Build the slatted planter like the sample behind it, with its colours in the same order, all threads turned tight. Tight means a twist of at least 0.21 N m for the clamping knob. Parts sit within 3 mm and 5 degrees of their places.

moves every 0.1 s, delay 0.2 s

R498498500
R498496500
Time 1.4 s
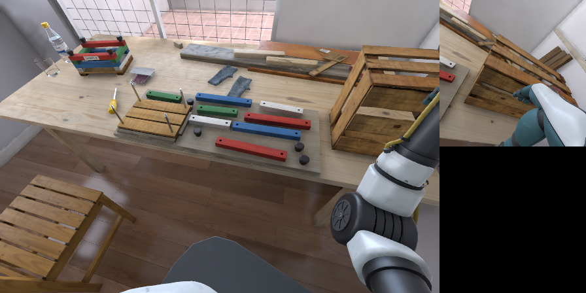C552 R608579326500600500553500585096t515488623i521606624m504606625r487607622l472604602e561593275 E532548

R498491499e501493499
R499485499e500487497
R499478499501500499500e500479495
R498475499e499475495
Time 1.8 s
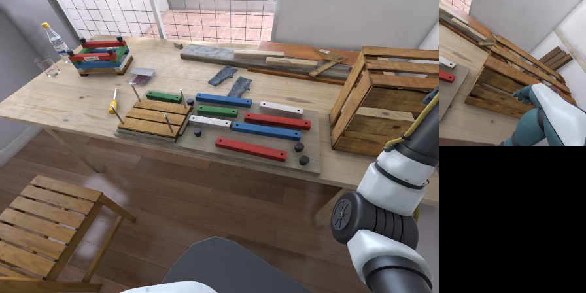C552 R608578326500600500553500585096t515488623i521606624m504606625r487607622l472604602e561593276 E532548

R498471499e500471496
R498470500e501470497
R499473500e501473496
R499476500e500475496
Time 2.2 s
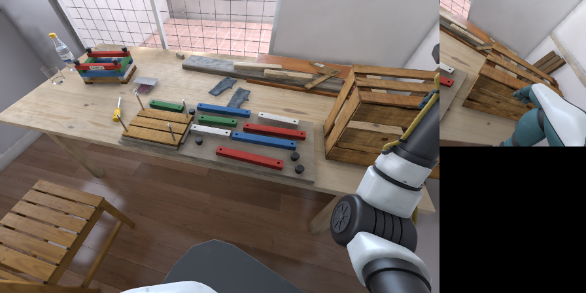C550 R610577330501600501553499585096t515488623i521606624m504606625r487607622l472604602e563592278 E532548

R499477500e500476496
R498478500e500477496
R498477500e500477496
R498478499e500477496
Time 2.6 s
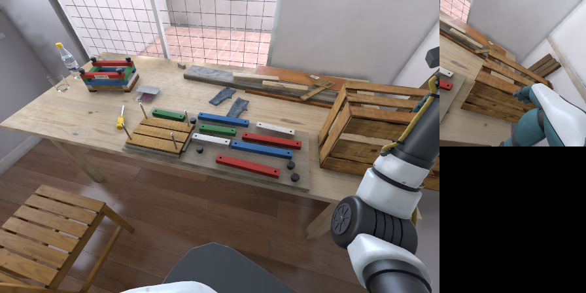C549 R612578332501600501553499585096t515488623i521606624m504606625r487607622l472604602e565591279 E532548

R499477499e500476496
R499478500e500476496
R499475500e500474497
R498475500500500500500e500474498
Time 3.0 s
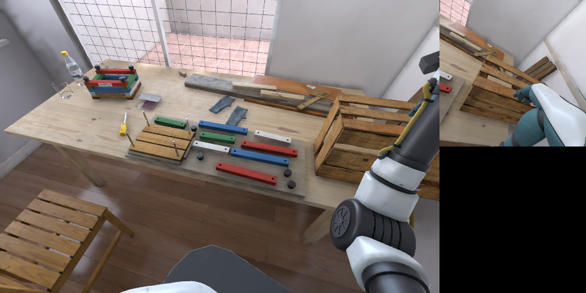C548 R614579334501600501553499585096t515488623i521606624m504606625r487607622l472604602e566592280 E532548

R498476500e500476498
R498478500e500477498
R499477500e500477498
R499477500e501476498
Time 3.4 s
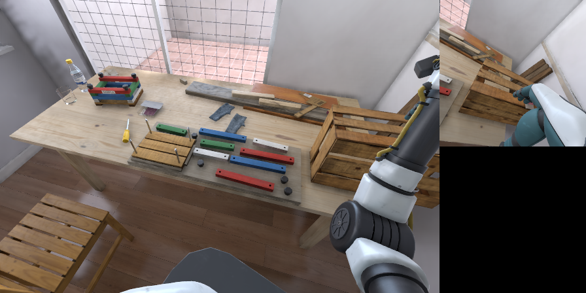C547 R615579336500600501553499585096t515488623i521606624m504606625r487607622l472604602e566591281 E532548

R498480500e500478498
R498484500e499482497
R498490500e499489498
R498495500500500500500
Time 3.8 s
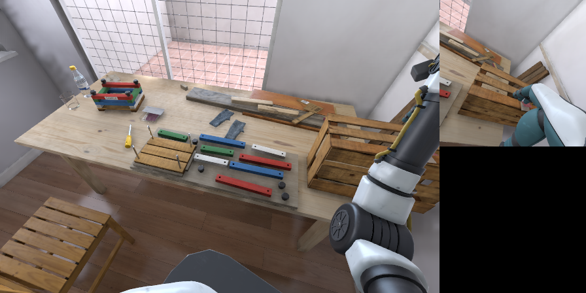C547 R615581337500600500553499585096t515488623i521606624m504606625r487607622l472604602e566592281 E532548

R498499499
hold
hold
hold
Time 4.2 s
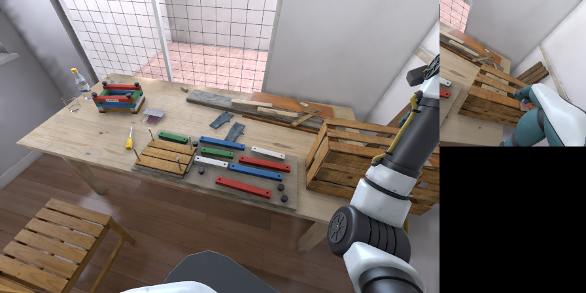C547 R615582337500600500553500585096t515488623i521606624m504606625r487607622l472604602e566593280 E532548

hold
B501501503
B503503510
B506506520
B509509529
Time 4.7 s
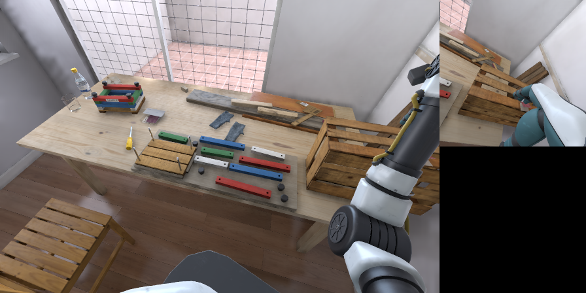C547 R615582337500600501553499585096t515488623i521606624m504606625r487607622l472604602e566593282 E532548

B512512537
B514515545
B516517552
B518519559
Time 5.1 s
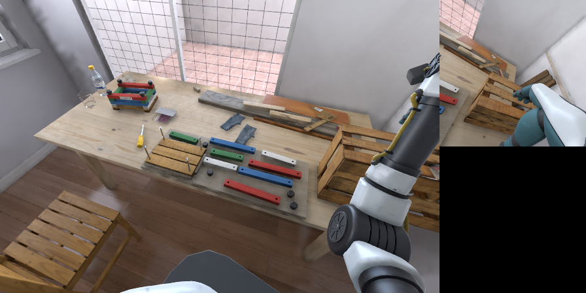C547 R615582337500600501553499585096t515488623i521606624m504606625r487607622l472604602e564593284 E532548

B520521565
B521523571
B523524575
B524526579
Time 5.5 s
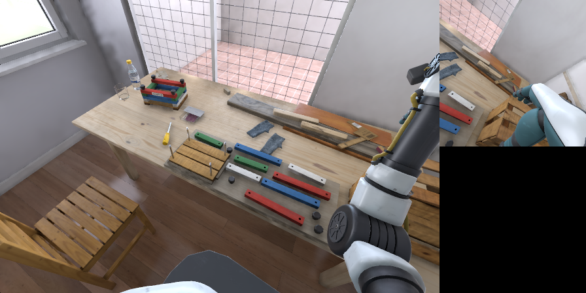C547 R615582337500600500553500585096t515488623i521606624m504606625r487607622l472604602e564593284 E532548

B525527582
B524527583
B525527583
R498497498 B525527583
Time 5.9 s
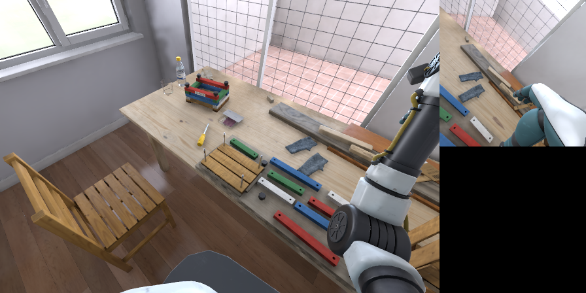C547 R615582337500600500553500585096t515488623i521606624m504606625r487607622l472604602e563593284 E532548

B525527583
B523527580
B523525576
B522524573
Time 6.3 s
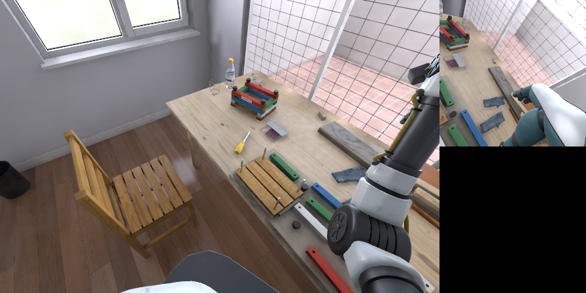C547 R615582337500600500553500585096t515488623i521606624m504606625r487607622l472604602e564593284 E532548

B520522567
B518520562
B517518556
B515515549
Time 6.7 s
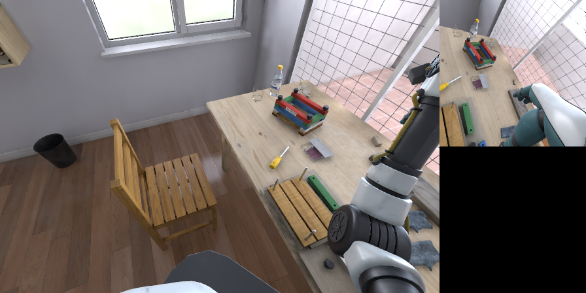C547 R615582336500600500553500585096t515488623i521606624m504606625r487607622l472604602e565593282 E532548

B513513540
B510510532
B508507524
B504504515
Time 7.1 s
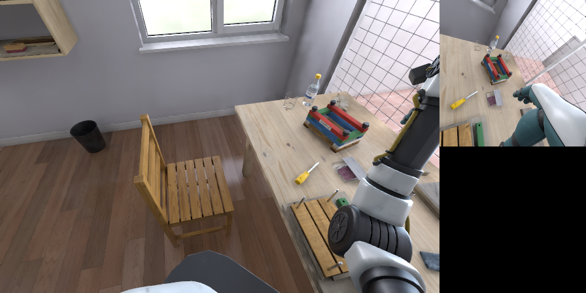C547 R615582336500600500553500585096t515488623i521606624m504606625r487607622l472604602e566593281 E532548

hold
hold
hold
hold
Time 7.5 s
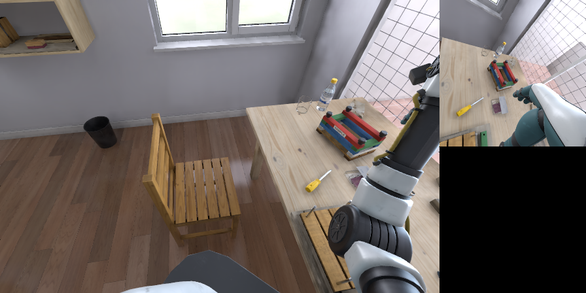C547 R615582336500600500553500585096t515488623i521606624m504606625r487607622l472604602e566593280 E532548

hold
hold
hold
hold
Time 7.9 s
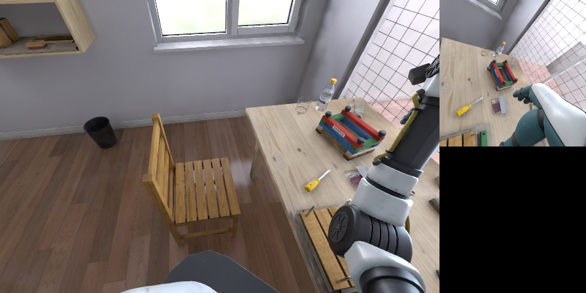C547 R615582337500600500553500585096t515488623i521606624m504606625r487607622l472604602e566593281 E532548

hold
hold
hold
E498500
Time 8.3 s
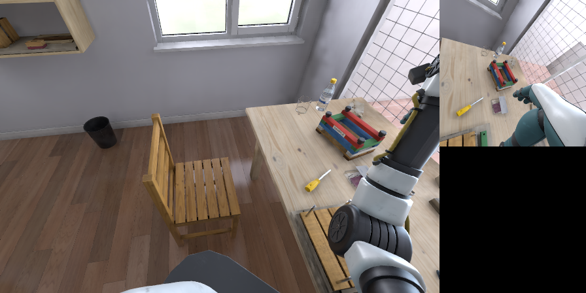C547 R615582337500600500553499585096t515488623i521606624m504606625r487607622l472604602e566593280 E532548

E486501
E462503
E430505
E398508
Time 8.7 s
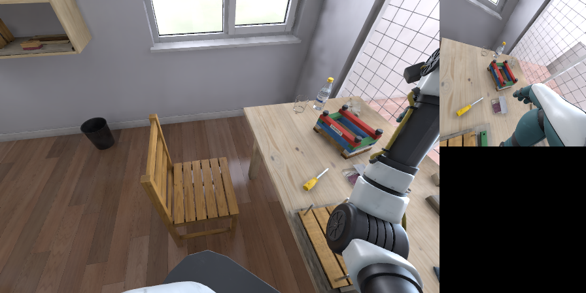C547 R610582343500600500548500587096t515488623i521606624m504606625r487607622l472604602e564593284 E529548

E370510
E352511
E342512
E341512
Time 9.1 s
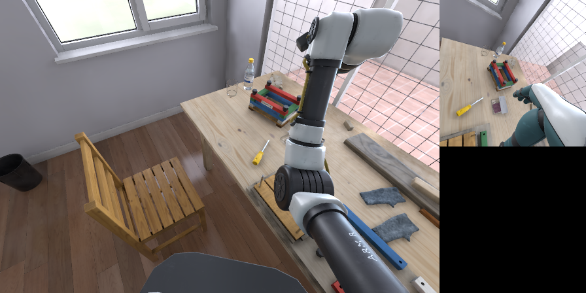C549 R545581381500600500502500600096t515488623i521606624m504606625r487607622l472604602e532592308 E501550

E350512
E369510
E396508
E428505
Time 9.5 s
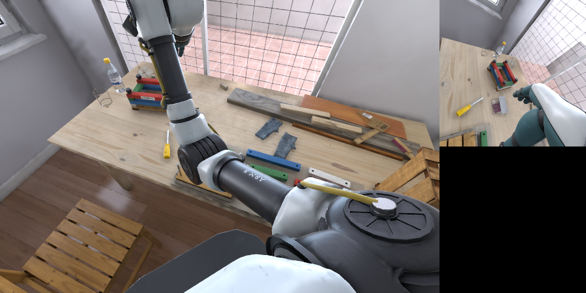C552 R446580378500600500441500580096t515488623i521606624m504606625r487607622l472604602e481591312 E464553

hold
hold
hold
hold
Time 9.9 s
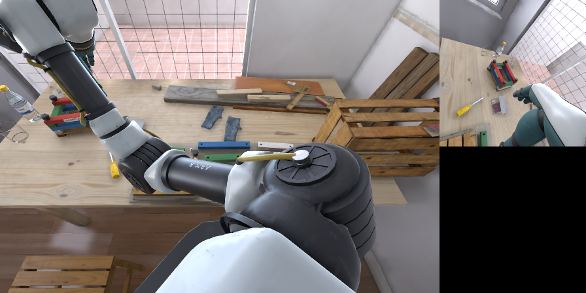C553 R413580361500600500423500564096t515488623i521606624m504606625r487607622l472604602e462591305 E450554

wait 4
Ri501500500r500494501l500499500
Ri502500500m501500500r500467498l502482507
Rm502500500r502439474l505451500
Ri502500500m502500500r502446453l507438474
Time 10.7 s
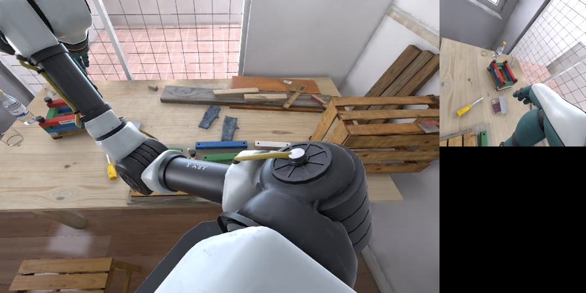C553 R412580360500600500422500563096t515488623i522605624m504606625r487594623l472599605e462591304 E449554

Rr504471453l505457452
Rr502494474l503486462
Rr500499492l500502483
Rr500500495l501501494
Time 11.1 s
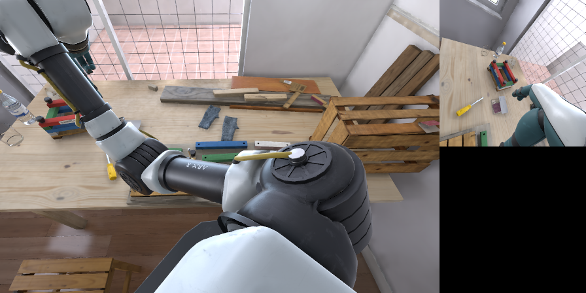C553 R412580360500600500422500563096t515488623i524605624m506606625r490540572l478538565e462591304 E449554

R504501500t500510501i500486501m500489500r500501496
R512505504501502499500t500512501i500485501m500488500
R523513510502504497500t500514501i500488500m500488500
R535520517503506496500t500512500i500489500m500488500r500500499
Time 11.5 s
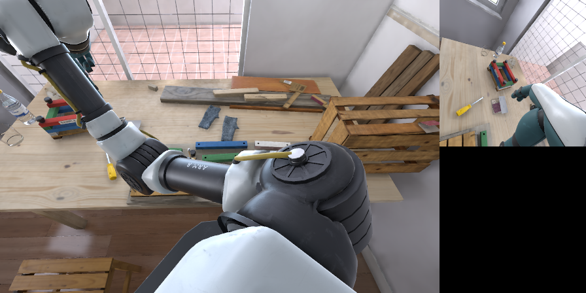C553 R414581361500600501423500564084t515496624i524593626m506597625r490540567l479539560e463592305 E449554

R543525521503507496500t500512500i500488500m500488500
R547527523504508495500t500512500i500495500m500488500
R548527522504508495500t500504500i500495500m500495500
R549526519505508494500t500503500m500496500
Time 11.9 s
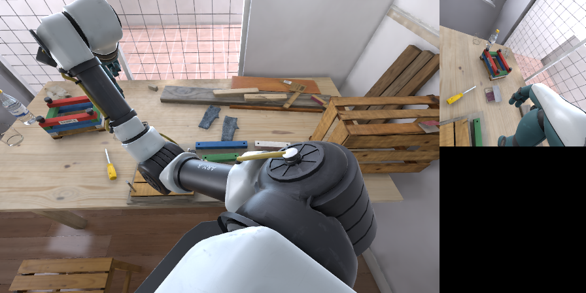C553 R429590369506600504429501571055t515511624i524581626m506583625r490540566l479539559e473602309 E449554

R550525516505507494500i500498500
R551524514505507493500t500510499i499496499m500494499r500500498l500501499
R552524513506507492500t500502500i500498500m500498500r499500500l500501500
R553523512506507492500i500501500m500501500
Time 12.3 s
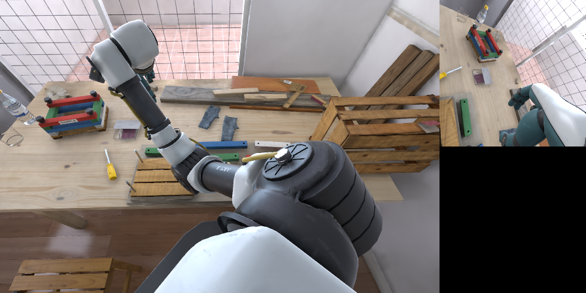C553 R449601377514598510437501577047t515516624i524578625m506578625r490540566l479539559e490612313 E449554

R553523510506506492500m500502500r500500501l500500501
R554522509506506491500
R554522507507506490500
R554522506507505490500
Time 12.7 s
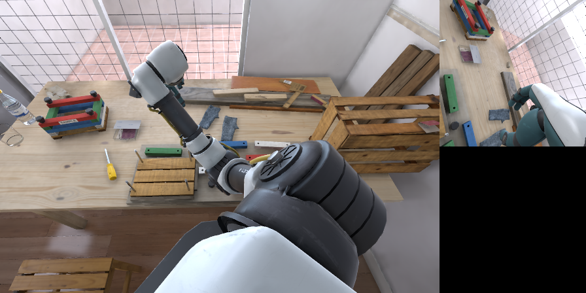C553 R471611382526595516444501583047t515516624i524578625m506578625r490540566l479539560e512619315 E449554

R553524505506505491500
R552527504505505492500
R550530504504505493500
R548534503503505494500
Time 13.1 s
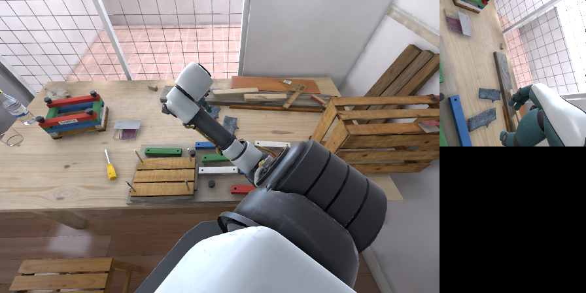C553 R492621385539590522450501587048t515516624i524579625m506578625r490540566l479539560e541619315 E449554

R545537503502505495500
R542539503501506497500
R541541504499507500500
R542542504498509502500
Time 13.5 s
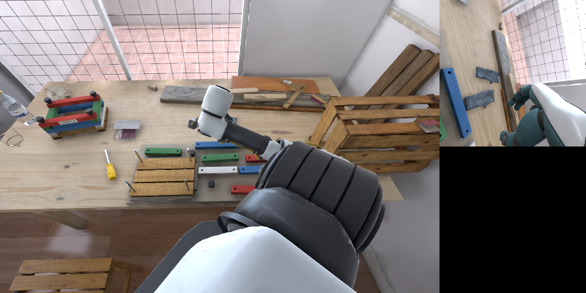C553 R511636387546586521457501590048t515516624i524579625m506578625r490540566l479539560e567607315 E449554

R543541504498510503500
R545539504498512504500
R546536505499513505500
R548535505499514505500
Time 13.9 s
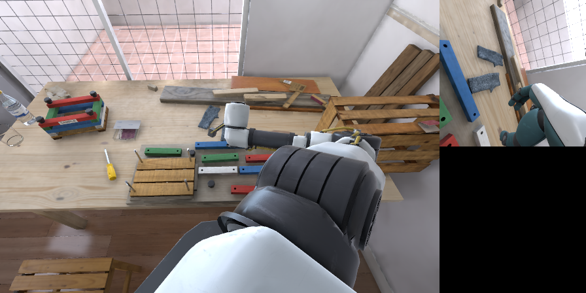C553 R528652388546588513469502595048t515516624i524579625m506578625r490540566l479539560e581591317 E449554

R550532505499515506500
R552527506500516507500
R553524506501517507500
R549523506502516506500
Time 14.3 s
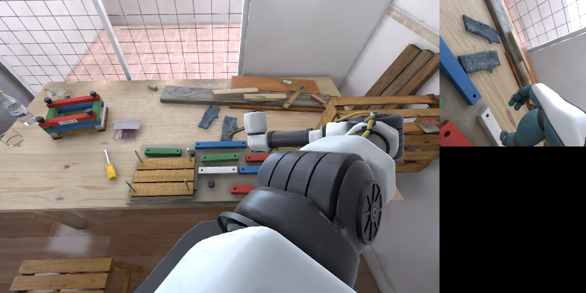C553 R548666390540592503489502599048t515516624i524579625m506578625r490540566l479539560e586579320 E449554

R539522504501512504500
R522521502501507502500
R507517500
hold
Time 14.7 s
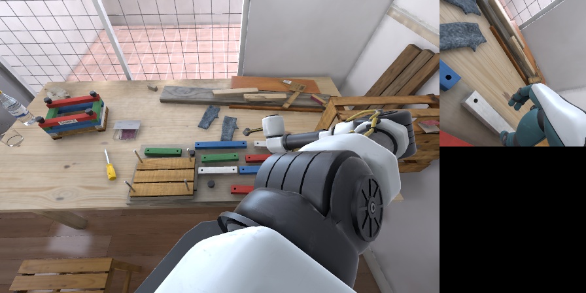C553 R564676392534594498505500600048t515516624i524579625m506578625r490540566l479539560e587583315 E449554

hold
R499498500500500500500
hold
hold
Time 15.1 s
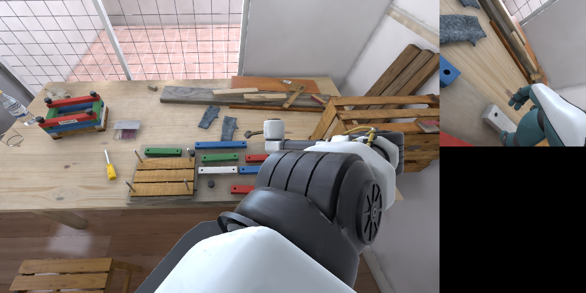C553 R564678392534594498506500600048t515516624i524579625m506578625r490540566l479539560e586589312 E449554

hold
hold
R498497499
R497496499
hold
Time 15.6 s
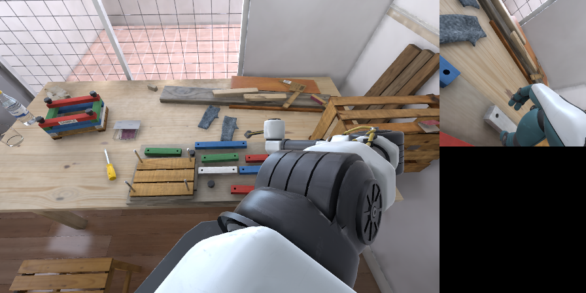C553 R564678392534594498506500600048t515516624i524579625m506578625r490540566l479539560e586588312 E449554

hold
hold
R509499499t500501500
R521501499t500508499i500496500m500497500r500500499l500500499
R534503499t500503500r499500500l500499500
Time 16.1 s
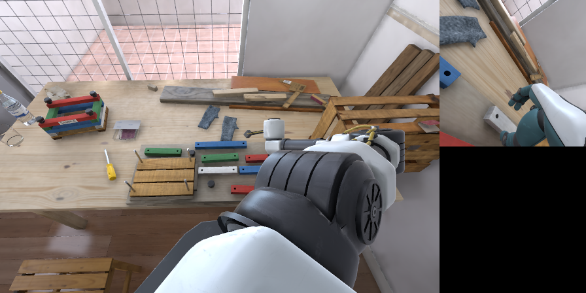C553 R564678392534594498506500600048t515516624i524579625m506578625r490540566l479539560e587587313 E449554

R539506499t500508499i500496500m500496500r500500499l500500499
R531513499t500499500i500499500m501500500r500500501l500500501
R516520499t500498500m500500501
R504521498
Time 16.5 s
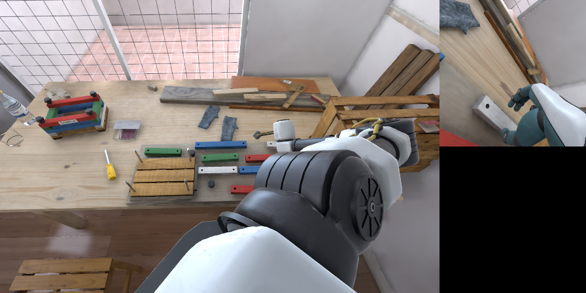C553 R577680392534594498506500600037t515522624i524574625m506575625r490540566l478539559e589583313 E449554

R499516498m500499500
R498508499
R498502500
hold
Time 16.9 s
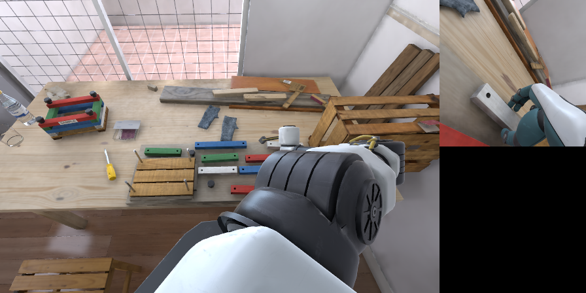C553 R580688392534594498506500600040t515519624i524575625m506575626r490540567l478539560e585594307 E449554

hold
Rt500504500i500495500m500495500
hold
Rt500504500i500495500m500495500
Rt500503500i500495500m500495500
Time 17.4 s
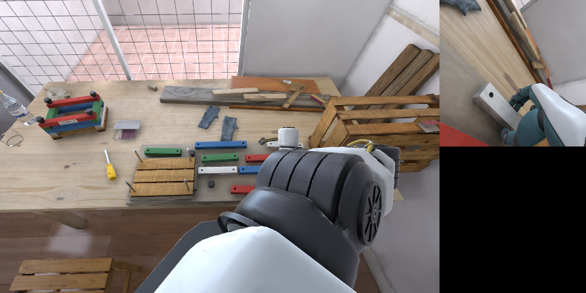C553 R580689392534594498506500600036t515521624i524572625m506572625r490540567l478539560e585594307 E449554

Rt500503500i500495500m500495500
Rt500499500i500497500m500499500
Rt501514497i499494498m500494497r500500498l501500498
Rt503529491i498488496m499488495r500500497l501500497
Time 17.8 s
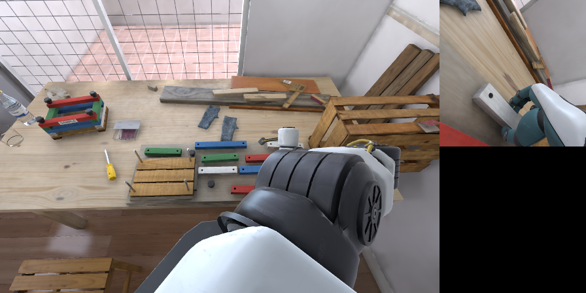C553 R580689392534594498506500600029t515523624i524567626m507567626r490540567l478539560e585594307 E449554

R499497499t504539484i498483493m499483492r500500497
R499488500t504537485i498482494r500500497l501500497
R498478500t504537484i498480493m499481492r500500497
R492468500501497498500t504537485r500500497l501501498
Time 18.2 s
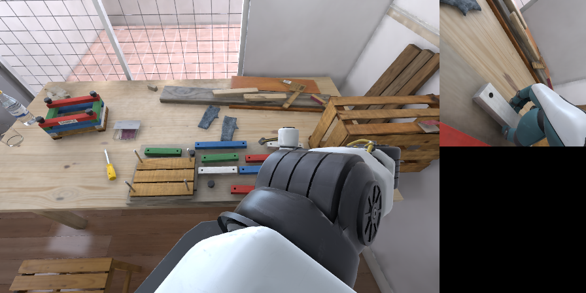C553 R579688392534594498506500600026t515526624i524567625m506567625r490540564l479539557e586593308 E449554

R483465499501493496500r500500497l500500498
R467470498502486493500
R453476496503481489500t504537484r500501497l500500498
R445480493503478488500
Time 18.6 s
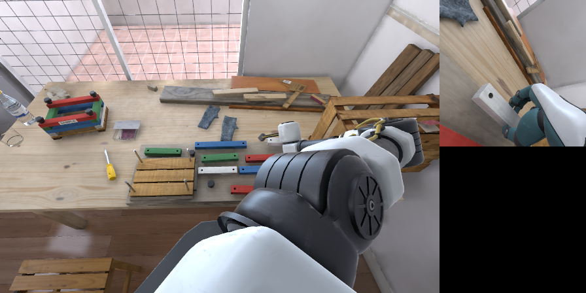C553 R575677392537593502500498600026t515526624i525566625m506566625r490540560l479539554e589575317 E449554

R443480490502478489500
R445481486500480490500r500501498l500501499
R445483483498481491500
R446486479496481492500
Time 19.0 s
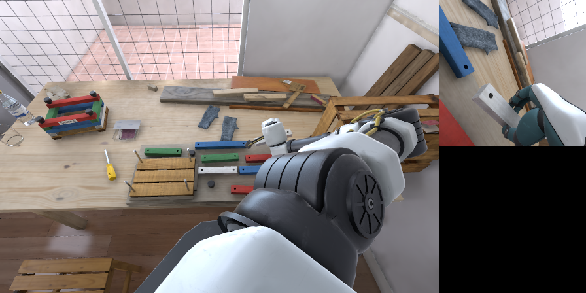C553 R555669390548586517471497596025t515526624i525566625m506566625r490541558l479540553e589581314 E449554

R447489477493481494500r499501499l500501499
R447491474491481496500
R447493474490481497500
R448494473490480499500
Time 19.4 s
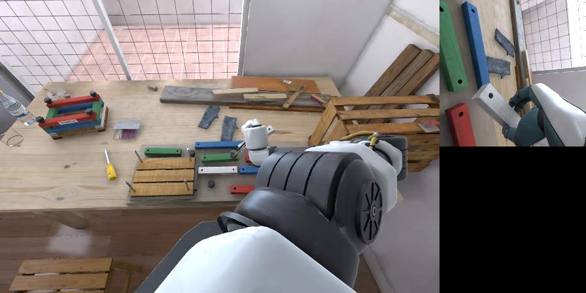C553 R535664382551583524448507585025t515526624i525566625m506566625r490542556l478541551e585595307 E449554

R448494474490479501500
R449493474490478502500
R449492474491477504500
R449491475492477505500
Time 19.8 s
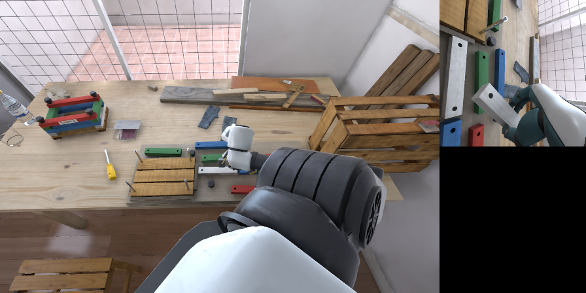C553 R514662371544586526427518566025t515526624i525566625m506566625r490542556l478541551e577609300 E449554

R449490475494477506500
R450487476495477508500
R451485476497477509500
R451483476498477510500
